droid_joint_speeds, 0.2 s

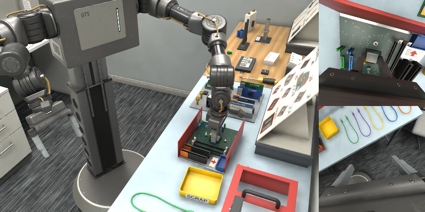R joints 98 66 -94 133 -74 -18 -37, 480 -359 233, 46 9 -88, 20 -98 0, 110. L joints 81 16 -108 60 -69 3 -19, 609 207 31, -2 0 -100, 42 -91 0, 37. Torso joints 830. Base. Camera 1223 -523 857, -66 48 -58, 61 79 -3

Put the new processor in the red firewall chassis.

[0.00, 0.00, 0.00, 0.00, 0.00, 0.00, 0.00, 0.00, 0.00, 0.00, 0.00, -0.01, 0.00, 0.02, -0.02, 0.58, 0.000, 0.000, 0.000, 0.00]
